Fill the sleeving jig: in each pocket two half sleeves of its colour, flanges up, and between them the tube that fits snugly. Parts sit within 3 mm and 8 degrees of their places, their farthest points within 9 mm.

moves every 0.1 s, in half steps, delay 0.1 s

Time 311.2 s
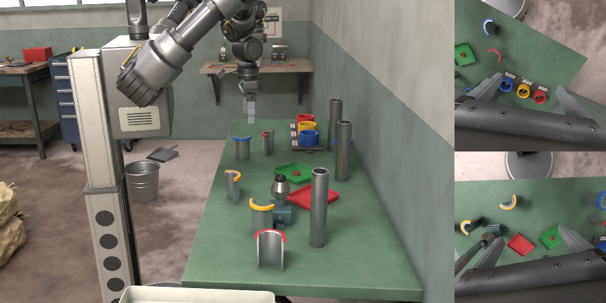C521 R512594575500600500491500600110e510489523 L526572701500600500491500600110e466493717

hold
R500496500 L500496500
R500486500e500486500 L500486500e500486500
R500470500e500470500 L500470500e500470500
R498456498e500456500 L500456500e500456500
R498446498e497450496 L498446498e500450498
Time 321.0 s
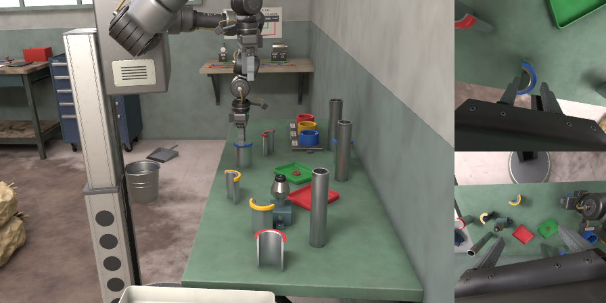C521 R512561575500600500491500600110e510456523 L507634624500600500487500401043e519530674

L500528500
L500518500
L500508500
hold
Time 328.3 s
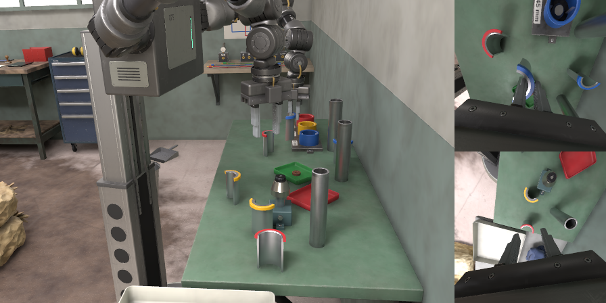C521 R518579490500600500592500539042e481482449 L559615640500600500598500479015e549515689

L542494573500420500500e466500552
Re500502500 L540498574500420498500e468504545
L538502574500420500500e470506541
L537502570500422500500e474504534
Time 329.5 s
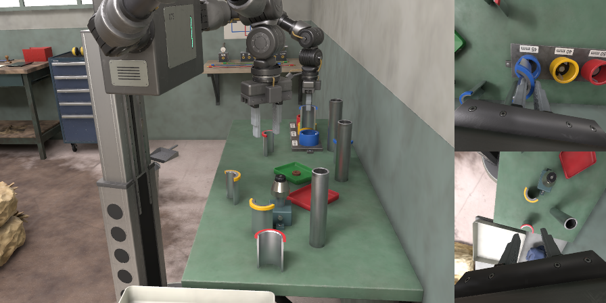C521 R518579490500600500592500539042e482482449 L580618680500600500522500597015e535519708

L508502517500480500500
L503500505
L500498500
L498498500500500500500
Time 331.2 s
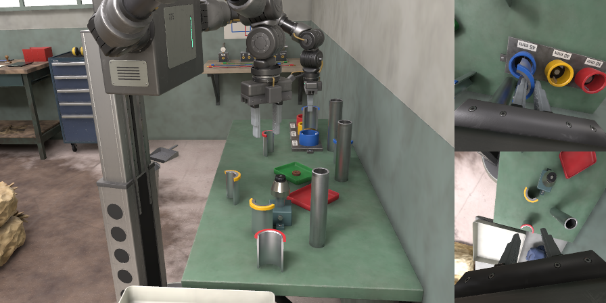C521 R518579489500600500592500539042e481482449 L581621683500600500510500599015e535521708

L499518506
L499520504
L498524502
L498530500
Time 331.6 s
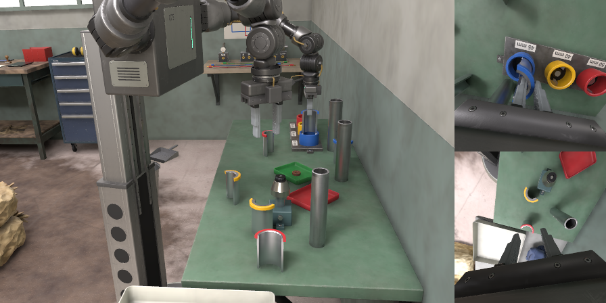C521 R518579490500600500592500539042e481482449 L581625684500600500511500599015e536522707

L500534498
L499536496
L499532496
L499524496
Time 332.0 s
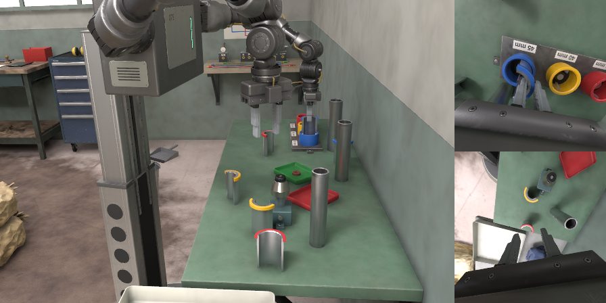C521 R518579490500600500592500539042e481482449 L581633684500600500511500599015e537526705

L497514496
hold
hold
hold
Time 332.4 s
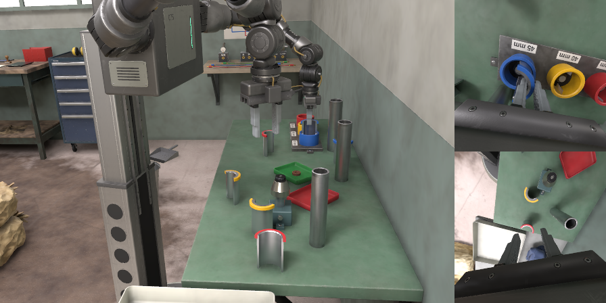C521 R518579490500600500592500539042e481482449 L581635684500600500512500599015e538528704

L497508496498500500512
hold
hold
L500504498
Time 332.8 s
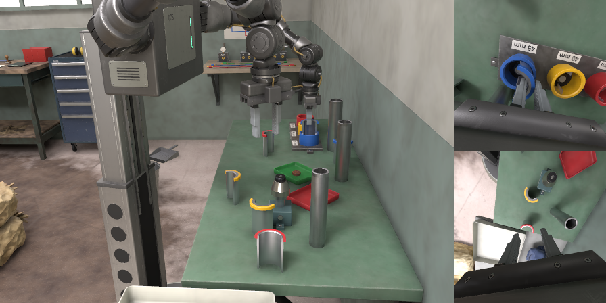C521 R518579489500600500592500539042e481482449 L581636684500600500512500599023e538528704

L500498500500498500510
L500488500
L498476500500500500505
L500458500
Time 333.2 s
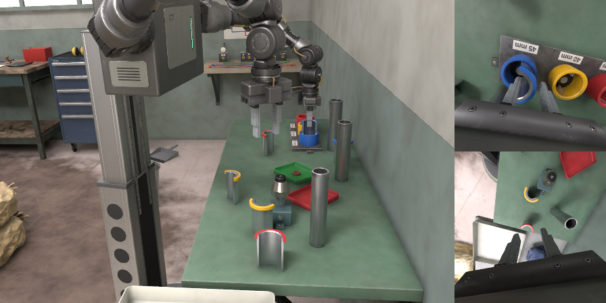C521 R518579489500600500592500539042e481482449 L581636684500600500511500599037e538528704

L499446494e492468512
L501446473e502470502
L499452447500502500500e514474489
L503456414500504502500
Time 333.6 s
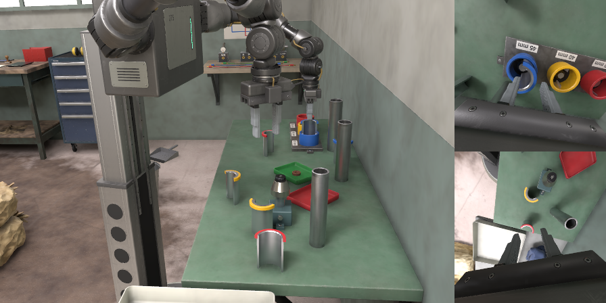C521 R518579490500600500592500539042e481482449 L581627682500600500511500599042e536523706

L506460391500506502500
L515468374500506500500
L522482369500508500500
L535502370500510500500e563504399
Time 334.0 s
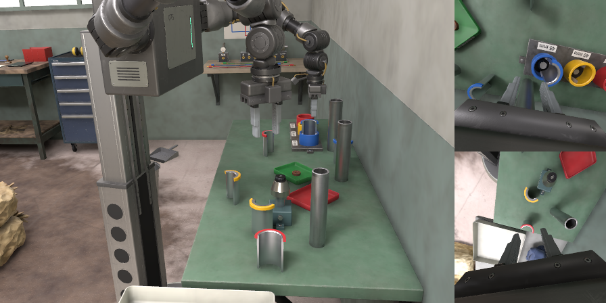C521 R518579489500600500592500539042e481482449 L583619663500600500515500599042e543520698

L546518374500512500500e560512386
L556532384500512500500e553522379
L557538392500512500500e544528377
L551538412500510500500
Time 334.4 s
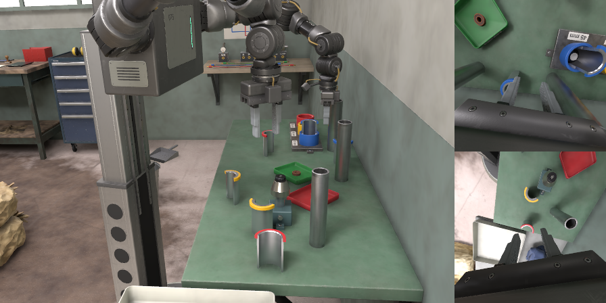C521 R518579489500600500592500539042e481482449 L591622638500600500522500598042e555522677

L542532428
L530526449500504498500
L521524465500504498500
L512516481
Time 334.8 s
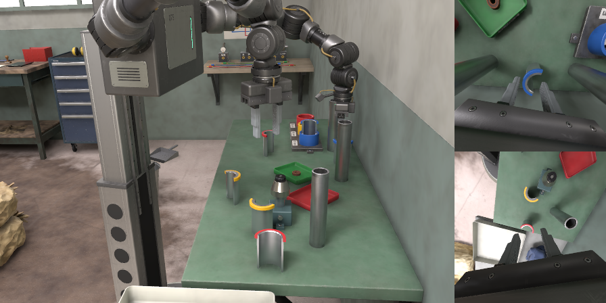C521 R518579489500600500592500539042e481482449 L600628623499600500527500596042e560528658

L507508493
hold
hold
L498500500
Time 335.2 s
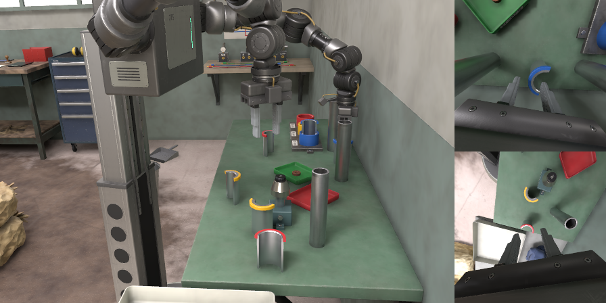C521 R518579489500600500592500539042e481482449 L602631621500600500528500596042e560530654

hold
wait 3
L500500502
hold
hold
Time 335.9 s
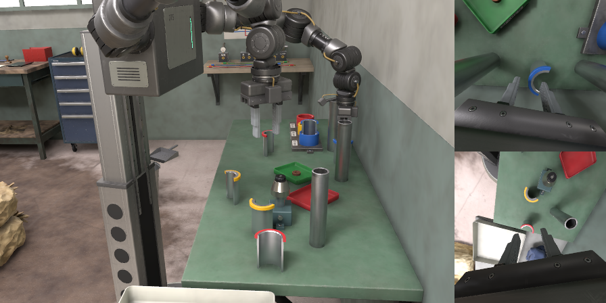C521 R518579489500600500592500539042e481482449 L602631621500600500528500596042e560530654

L500500500
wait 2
L498504500500508500500
L496510503500516500500
L496524503500516500500
L498532502500510500500
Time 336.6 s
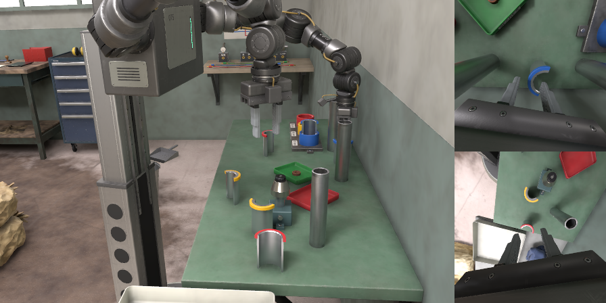C521 R518579489500600500592500539042e481482449 L602632621500600500532500595042e560530654

L498536500
L500532500
L500520500
L500510500
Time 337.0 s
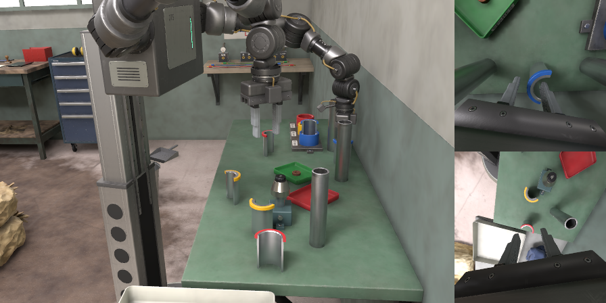C521 R518579489500600500592500539042e481482449 L601638621500600500537500593042e560535652

hold
hold
hold
L500498500500500500467
hold
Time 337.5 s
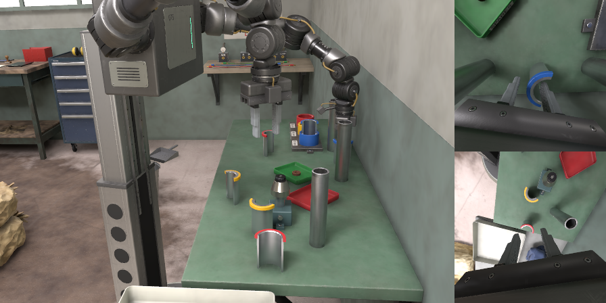C521 R518579489500600500592500539042e481482449 L601639621500600500537500593042e559536651

hold
hold
hold
hold
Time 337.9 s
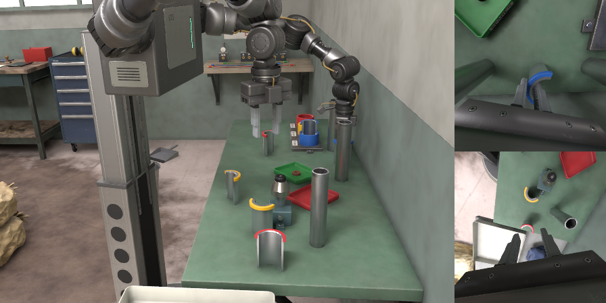C521 R518579489500600500592500539042e481482449 L601639621500600500537500593015e560536652

L498496500
L498486500
L498470500
L498452502
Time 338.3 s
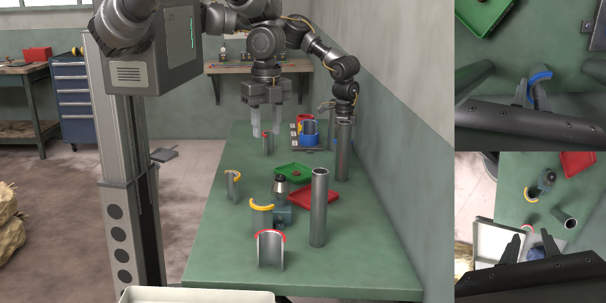C521 R518579489500600500592500539042e481482449 L601638622500600500537500593015e560535652

L488442513500496500500e501454535
L473444530500492500500
L452448553500486500500
L435452571500484500500
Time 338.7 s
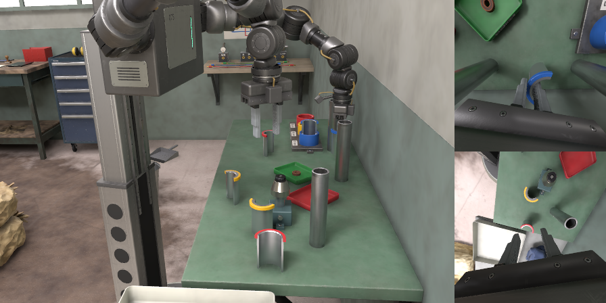C521 R518579489500600500592500539042e481482449 L598629625500600500533500594015e560528659

L429452584500480500500
L431456592500480502500e459466610
L442462596500480502500
L459468600500482500500
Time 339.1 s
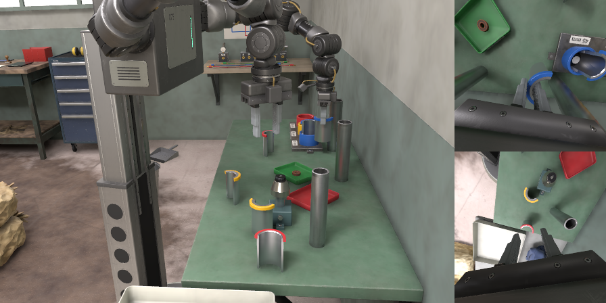C521 R518579490500600500592500539042e481482449 L585620641500600500521500598015e553522681

L473476599500486500500
L486484589500488500500
L492492571500492502500
L495496554502494500500
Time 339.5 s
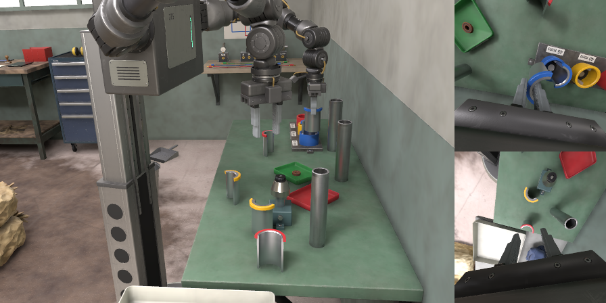C521 R518579490500600500592500539042e482482449 L580616660500600499511501599015e544519698

L497498535502496500500
L497500517
hold
hold
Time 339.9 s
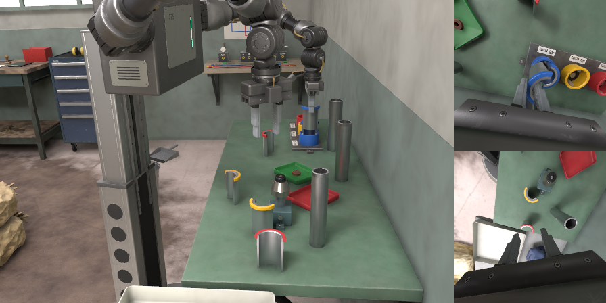C521 R518579489500600500592500539042e482482449 L580617666500600500509500600015e540519702

hold
L500502508
L501508516
L501516522
L500522520500502500500
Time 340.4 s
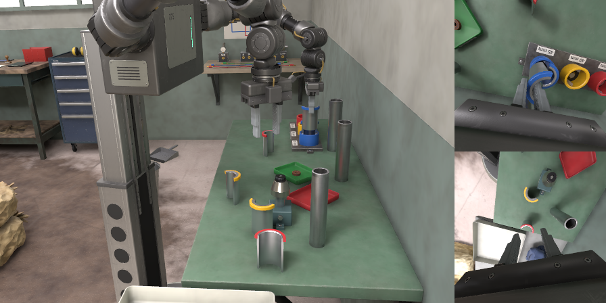C521 R518579489500600500592500539042e482482449 L580618667500600500509500600015e540520703

L499524513
L498522502e503504495
L499520494
L500518492
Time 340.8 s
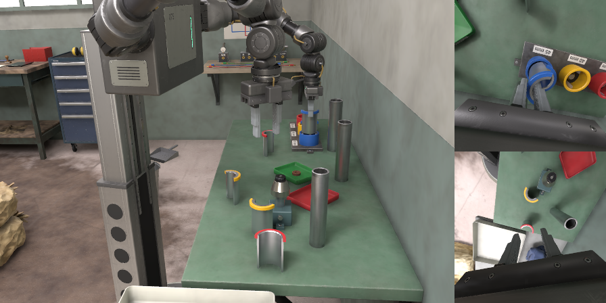C521 R518579490500600500592500539042e481482449 L580623670500600500510500600015e539522703

L498522492
L499528496
L500536498
L498540500
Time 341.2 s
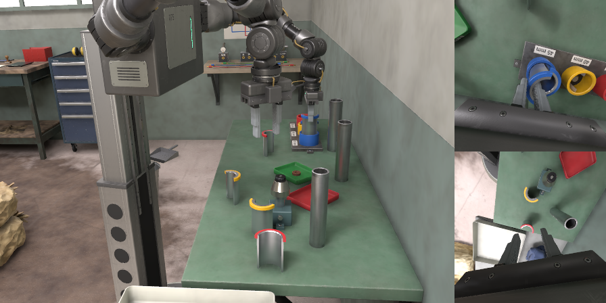C521 R518579489500600500592500539042e481482449 L580628669500600501510499600015e541524701

L498536502
L500526502
L500514502
L498508500
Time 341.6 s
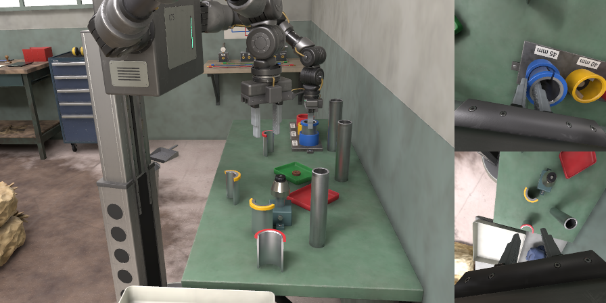C521 R518579489500600500592500539042e481482449 L580635670500600500510500600015e542528699

hold
hold
L498512500498500500512
hold
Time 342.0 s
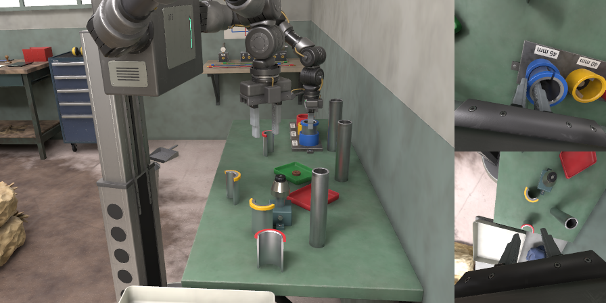C521 R518579489500600500592500539042e481482449 L580635670500600500510500600015e542528699

hold
hold
L500500502500500500510
L500486502
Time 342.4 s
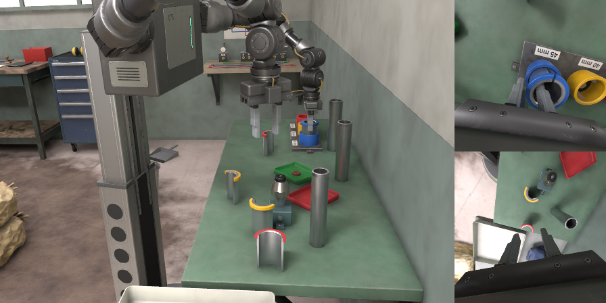C521 R518579489500600500592500539042e481482449 L580637669500600500510500600027e542529699

L498472500500500500505
L498458498
L495452495
L487460478500508500500e499472504
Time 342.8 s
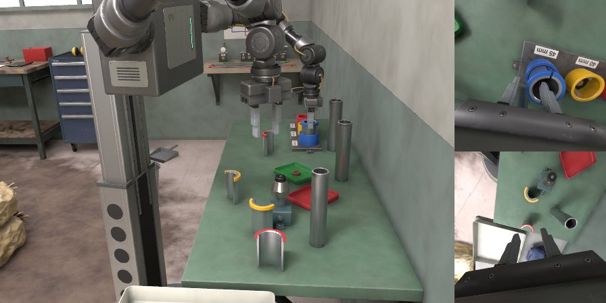C521 R518579489500600500592500539042e481482449 L580633670500600500510500600042e541527700

L473472459500516500500
L455482432500524500500
L443486410500530500500
L431488394500536502500
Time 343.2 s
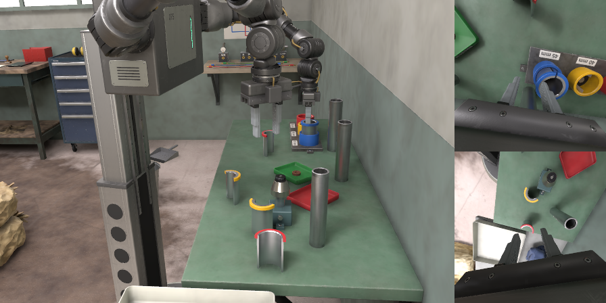C521 R518579490500600500592500539042e481482449 L575626662500600500519500598042e541523701

L425490385500542502500e539498443
L423492383500542502500e546500425
L424494381500542500500e548500417
L424494381500540500500e548508404
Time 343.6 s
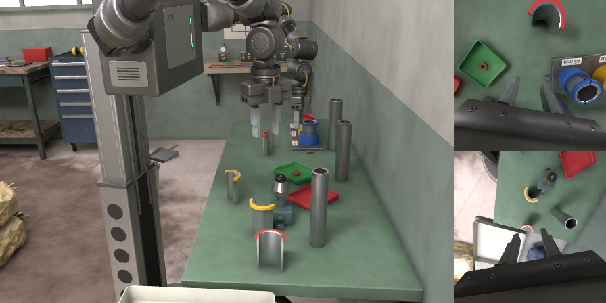C521 R518579489500600500592500539042e481482449 L561624641500600500544500590042e548523690

L422496381500542500500e546512388
L422496381500542500500e544510375
L423498383500542502500
L421500384500542502500
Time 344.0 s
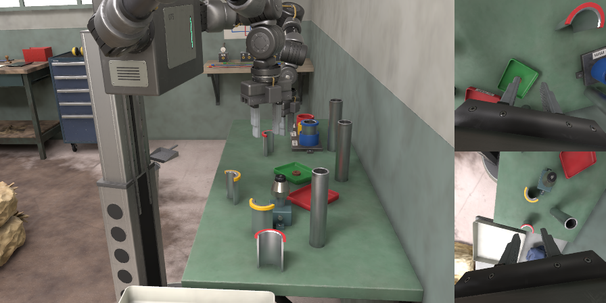C521 R518579489500600500592500539042e482482449 L547623617501600500567499574042e557525669

L421502384498542500500
L417506386498542500500e501520349
L416510389500544500500e490518343
L416512391500544500500e476522346
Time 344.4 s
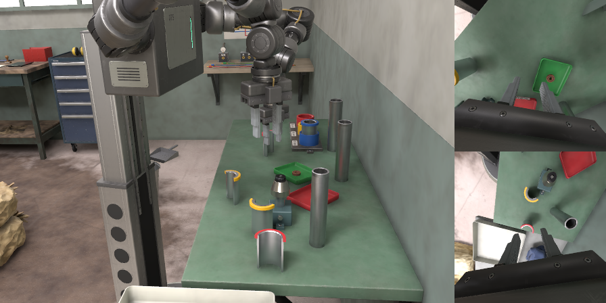C521 R518579489500600500592500539042e481482449 L531624595500600500585500552042e561529640

L416514391500544500500e465522352
L419514394500540500500
L425514401500538500500
L434516416498532500500
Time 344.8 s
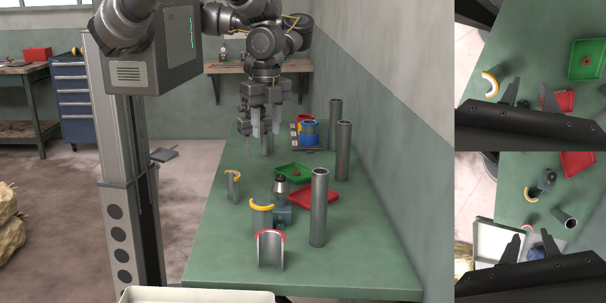C521 R518579489500600500592500539042e481482449 L515627573500600501597500525042e555532610

L445514430498528500500
L459512449498520500500
L472510463500514500500
L483510479500508500500
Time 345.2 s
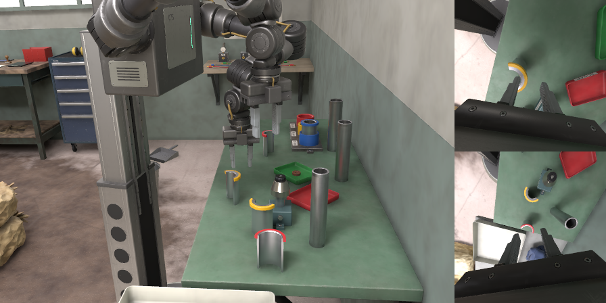C521 R518579489500600500592500539042e481482449 L504629558500600500600500505042e546536594

hold
hold
L500500500
hold
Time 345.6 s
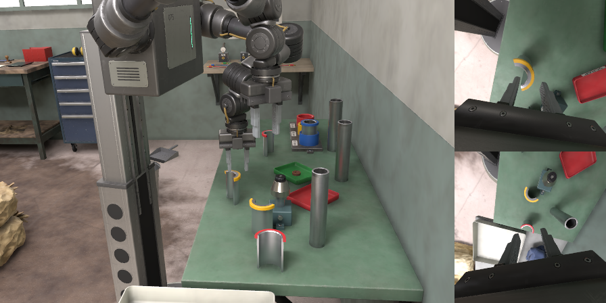C521 R518579489500600500592500539042e481482449 L502631556500600500600500502042e544538591

hold
hold
L500508502
L500518502
L500530502
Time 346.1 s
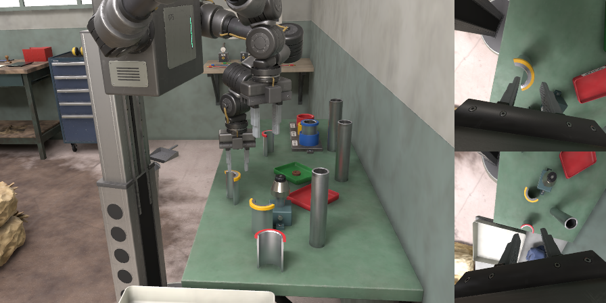C521 R518579489500600500592500539042e481482449 L502631555500600500600500502042e544538591

L500534502
L500532502500502500500e496516501
L500524500
L500514500
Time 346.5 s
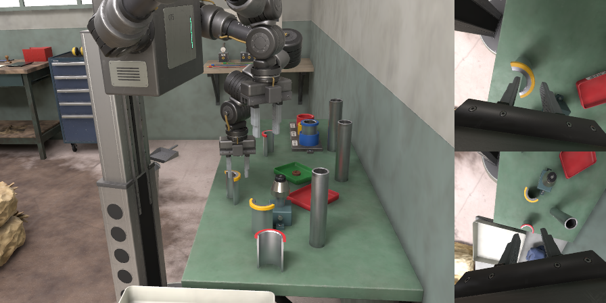C521 R518579489500600500592500539042e481482449 L502637556500600500600500501042e543542591

L500506500
L500502500
hold
hold
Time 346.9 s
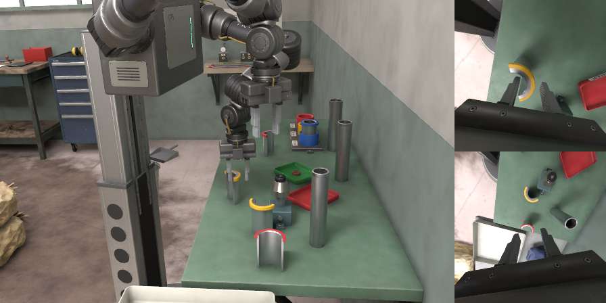C521 R518579489500600500592500539042e481482449 L502639556500600500600500501042e543543591

hold
L500500500500500500468
hold
hold
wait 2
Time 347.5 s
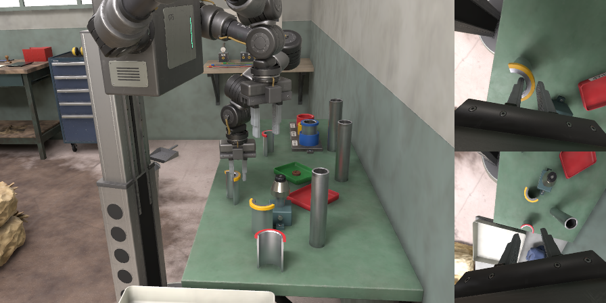C521 R518579489500600500592500539042e481482449 L502639556500600500600500501020e543543591

hold
L500494500
L500482500
L503468504
L504454507500498500500
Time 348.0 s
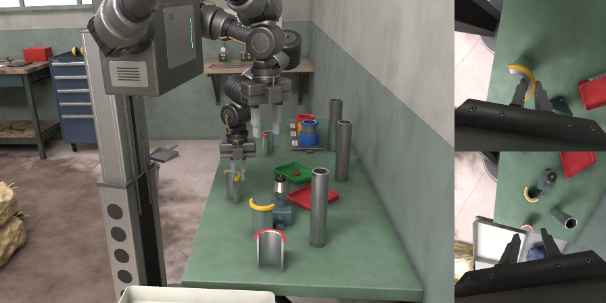C521 R518579489500600500592500539042e481482449 L502639556500600500600500501018e543543591

L515448525500496500500
L528450547500492500500
L548456574500490500500
L563460595500486502500
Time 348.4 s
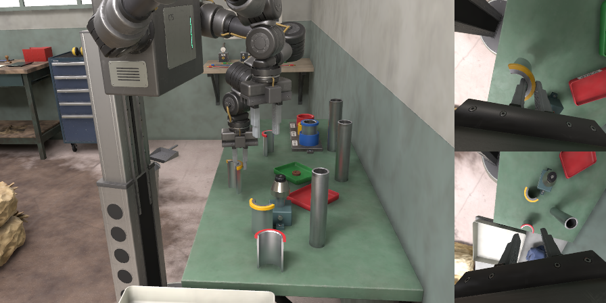C521 R518579489500600500592500539042e481482449 L505630560500600500600500504018e547536595

L572460610500484502500e558456623
L575460617500482500500e553450636
L575462617500482500500e540452645
L573464616502482500500e529456651
